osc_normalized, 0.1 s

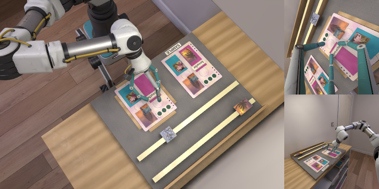R 622 -70 45, 60 6 -79, -79 -8 -61, 51, tips 0 -33 199, 28 14 199, -28 14 199. Base. Camera 860 -271 997, -27 16 -95, 52 85 0

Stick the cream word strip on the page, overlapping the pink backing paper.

[0.004, 0.001, 0.000, 0.000, 0.000, 0.000, 0.36, 0.000, 0.000, 0.000, 0.004, 0.009, 0.001, -0.001, 0.009, 0.004, 0.000, 0.000, 0.000]
